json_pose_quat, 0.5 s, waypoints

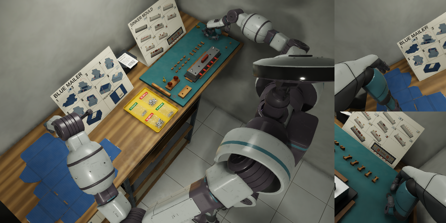R 552 -788 27, 3 0 -100, 100 3 3, 10, tips 24 37 133, 26 79 135, 9 55 93. L 728 371 264, 0 0 -100, -100 0 0, 119, tips 21 13 152, 30 -130 154, 6 -130 154. Base. Camera 91 633 1342, 26 -47 -84, -86 -52 3
{"right": {"position": [0.552, -0.788, 0.027], "rotation": [0.011, 0.698, 0.716, 0.011], "gripper": 0.010, "thumb": [0.024, 0.037, 0.133], "index": [0.026, 0.079, 0.135], "middle": [0.009, 0.055, 0.093]}, "left": {"position": [0.728, 0.371, 0.264], "rotation": [0.000, 0.707, -0.707, 0.000], "gripper": 0.119, "thumb": [0.021, 0.013, 0.152], "index": [0.030, -0.130, 0.154], "middle": [0.006, -0.130, 0.154]}, "base": [0.000, 0.000, 0.000]}

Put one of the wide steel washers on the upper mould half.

{"right": {"position": [0.552, -0.787, 0.016], "rotation": [0.012, 0.698, 0.716, 0.012], "gripper": 0.009, "thumb": [0.024, 0.038, 0.133], "index": [0.026, 0.078, 0.135], "middle": [0.008, 0.055, 0.094]}}
